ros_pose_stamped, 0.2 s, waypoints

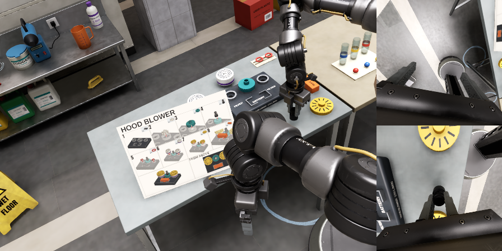R 383 -222 74, 0 0 -100, -81 58 0, 24. L 480 366 318, 0 0 -100, 0 -100 0, 110. Base. Camera 390 792 1100, 29 -64 -71, -96 -22 -19
right_pose: {position: {x: 0.3826, y: -0.2224, z: 0.0736}, orientation: {x: 0.456, y: -0.890, z: 0.001, w: 0.000}}
right_gripper: {position: 0.0236}
left_pose: {position: {x: 0.4800, y: 0.3659, z: 0.3182}, orientation: {x: 1.000, y: 0.000, z: 0.000, w: 0.000}}
left_gripper: {position: 0.1100}
base: {forward: 0.0000, left: 0.0000, turn_left: 0.000}

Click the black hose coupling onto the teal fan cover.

right_pose: {position: {x: 0.4246, y: -0.2585, z: 0.1015}, orientation: {x: 0.384, y: -0.923, z: 0.001, w: 0.000}}
right_gripper: {position: 0.0000}
left_pose: {position: {x: 0.4802, y: 0.3652, z: 0.3185}, orientation: {x: 1.000, y: 0.000, z: 0.000, w: 0.000}}
